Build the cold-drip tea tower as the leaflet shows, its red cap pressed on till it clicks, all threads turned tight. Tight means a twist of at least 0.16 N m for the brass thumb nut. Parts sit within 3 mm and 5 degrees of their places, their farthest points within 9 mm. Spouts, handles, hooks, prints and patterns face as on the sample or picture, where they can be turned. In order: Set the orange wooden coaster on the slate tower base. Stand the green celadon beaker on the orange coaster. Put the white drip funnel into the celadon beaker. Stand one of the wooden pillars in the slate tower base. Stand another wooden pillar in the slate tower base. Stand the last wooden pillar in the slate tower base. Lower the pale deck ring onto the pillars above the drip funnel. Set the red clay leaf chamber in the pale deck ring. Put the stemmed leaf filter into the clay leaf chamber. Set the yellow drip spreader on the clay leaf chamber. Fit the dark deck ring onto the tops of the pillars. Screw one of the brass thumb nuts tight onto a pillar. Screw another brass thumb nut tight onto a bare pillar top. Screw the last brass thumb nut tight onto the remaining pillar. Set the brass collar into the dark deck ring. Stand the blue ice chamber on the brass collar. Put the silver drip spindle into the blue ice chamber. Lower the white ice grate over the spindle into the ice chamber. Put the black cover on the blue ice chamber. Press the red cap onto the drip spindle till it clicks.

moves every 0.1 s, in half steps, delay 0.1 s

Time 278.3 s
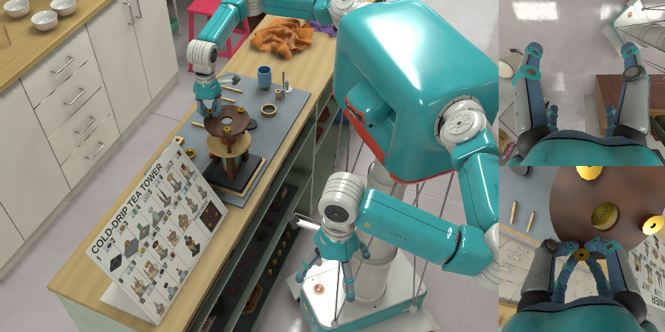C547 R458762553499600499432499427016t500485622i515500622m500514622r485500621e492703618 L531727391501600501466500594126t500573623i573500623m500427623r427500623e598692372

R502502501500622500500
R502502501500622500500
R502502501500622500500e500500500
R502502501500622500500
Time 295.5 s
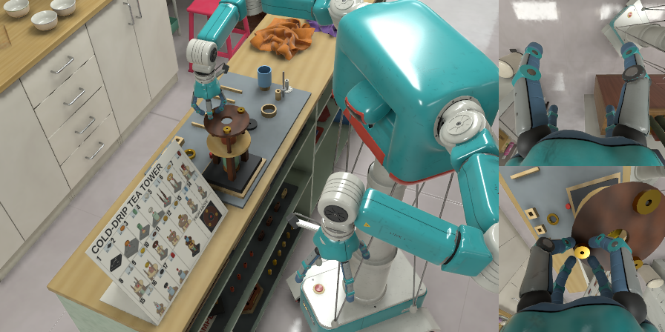C547 R458761553499600499522499402031t500478623i522500623m500522623r478500623e492703618 L531727391501600501466500594126t500573623i573500623m500427623r427500623e598692372

R502498501500380500500
R500498500500378500500
R502498501500380500500e500494500
R502496501500380500500
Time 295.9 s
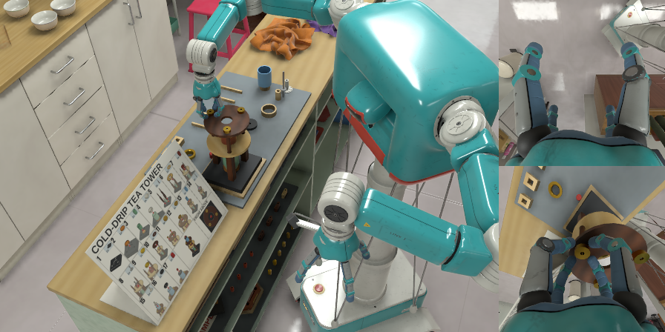C547 R458761553500600499594500465031t500478623i522500623m500522623r478500623e492702617 L531727391501600501466500594126t500573623i573500623m500427623r427500623e598692372

R502496501500380500500
R502498501500380500500
R502498501500380500500
R502498501498386499500e501492503
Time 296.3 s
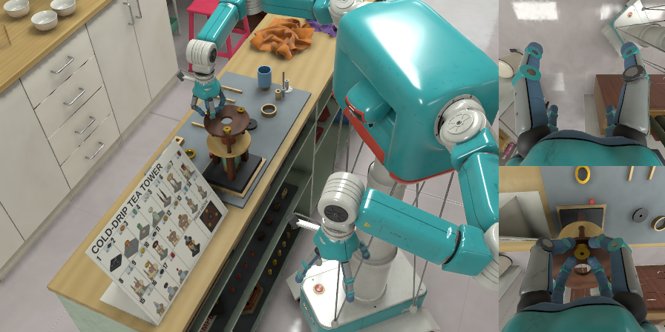C547 R458761554500600500587500550031t500478623i522500623m500522623r478500623e492702617 L531727391501600501466500594126t500573623i573500623m500427623r427500623e598692372

R502496501498428499500
R500496500
R502498501500496500500
hold
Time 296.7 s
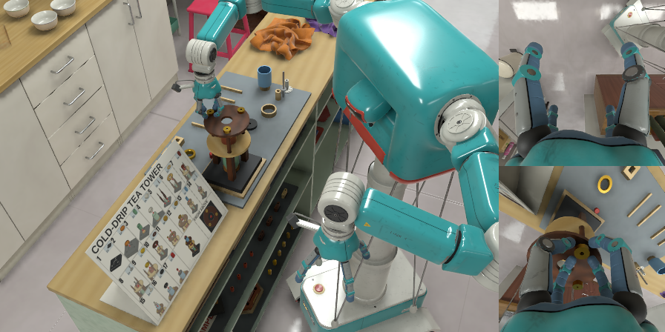C547 R458761553500600499558501581031t500478623i522500623m500522623r478500623e492701617 L531727391501600501466500594126t500573623i573500623m500427623r427500623e598691372

Rt500504500i496500500m500496500r503500500
Rm500495500r504500500
Rt500504500i495500500m500495500
Rt500504500i495500500m500495500r504500500
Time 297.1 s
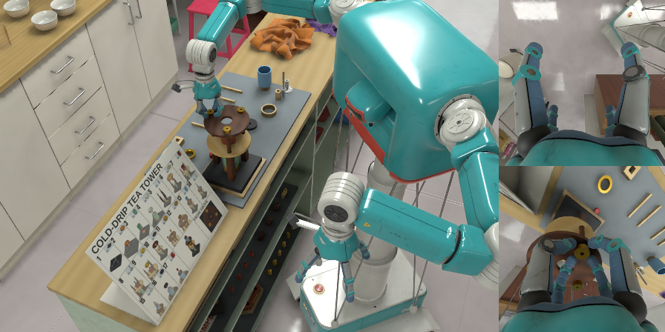C547 R458761553500600499558501582024t500481623i520500623m500519623r481500623e492701617 L531727391501600501466500594126t500573623i573500623m500427623r427500623e598691372

Rt500504500i495500500m500496500r504500500
Rt500505498i493500497m500491496r507500497
Rt500514492i479500488m500478487r521500488
Rt500521486i471500478m500469477r530500479
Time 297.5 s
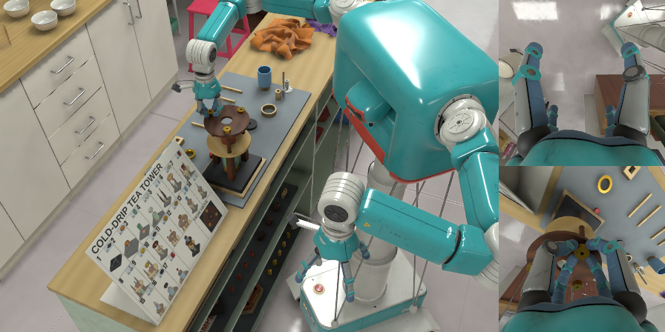C547 R458761553500600499558501582020t500483623i517500623m500517624r483500623e492701617 L531727391501600501466500594126t500573623i573500623m500427623r427500623e598691372

R500496500499508502500t500518488i474500482m500473481r526500482
R500496500499550502500t500517490i476500484m500474483r525500484
R502496501500594500500t500518489i475500483m500473482r526500483
R502496501500616500500t500519488i473500481m500471480r528500481
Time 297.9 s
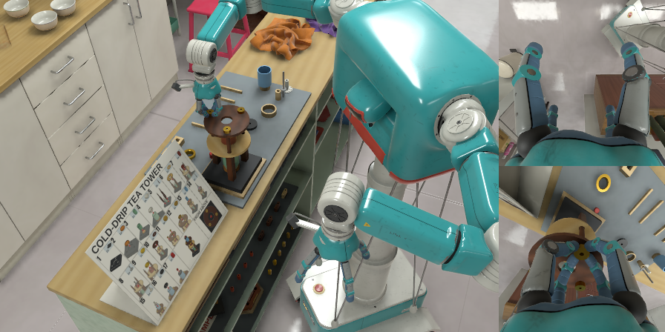C547 R458762553500600499569501572017t500485622i515500622m500515622r484500622e492701618 L531727391501600501466500594126t500573623i573500623m500427623r427500623e598691372

R503496499500620500500m500470479r528500480
R503496499500624500500
R501496498500624500500e497496497
R500496500500622500500
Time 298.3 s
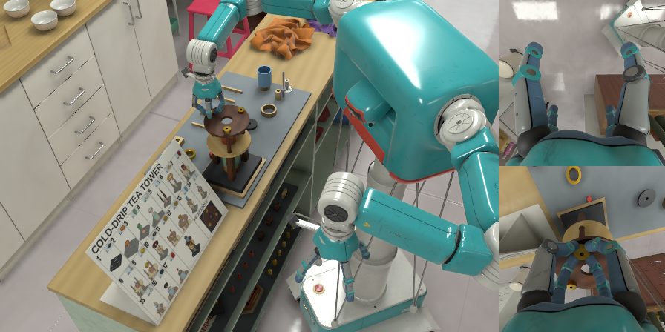C547 R458762554500600499600500494017t500485622i515500622m500515622r485500622e492703618 L531727391501600501466500594126t500573623i573500623m500427623r427500623e598691372

R502494501500622500500
R502496501500622500500
R502496501500622500500
R502496501500622500500
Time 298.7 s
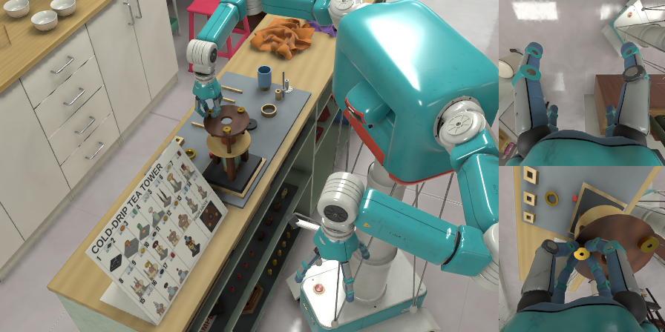C547 R458762553499600499548499412017t500485622i515500622m500515622r485500622e492703618 L531727391501600501466500594126t500573623i573500623m500427623r427500623e598692372

R502496501500622500500
R500496500500622500500e499498497
R500496500500622500500
R502496501500622500500
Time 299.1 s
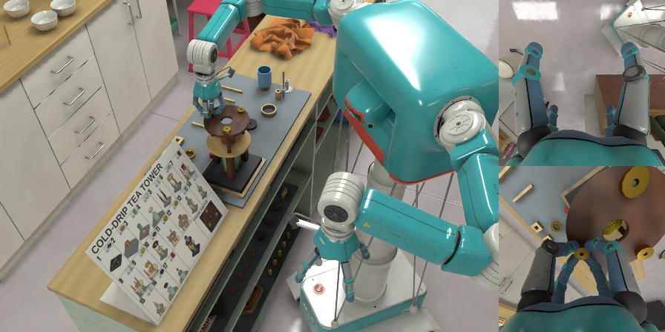C547 R458762553499600499472499404017t500485622i515500622m500515622r485500622e492703618 L531727391501600501466500594126t500573623i573500623m500427623r427500623e598692372

R502496501500622500500
R502496501500622500500
R502496501500622500500
R502496501500622500500e500500500
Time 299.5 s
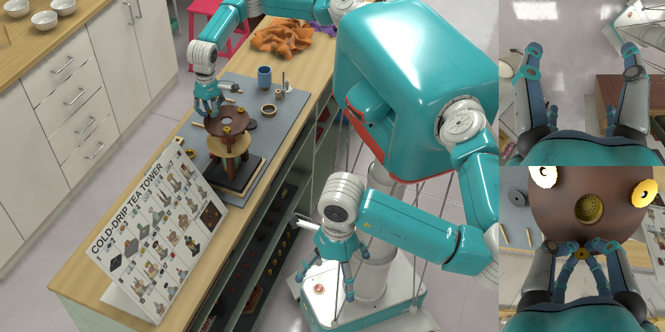C547 R458762553499600499408499461017t500485622i515500622m500515622r485500622e492705618 L531727391501600501466500594126t500573623i573500623m500427623r427500623e598692372

R502496501500622500500
R500496500500622500500
R502496501500622500500
R502496501500622500500
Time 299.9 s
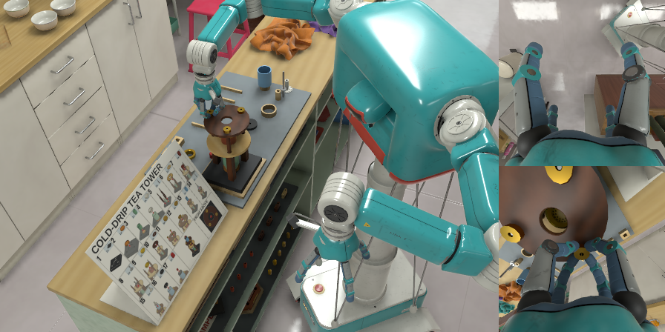C547 R458762553499600500412500548017t500485622i515500622m500515622r485500622e492705617 L531727391501600501466500594126t500573623i573500623m500427623r427500623e598692372

R502496501500622500500e500500500
R502496501500622500500
R502496501500612500500t500520487i472500480
R502496501500572500500
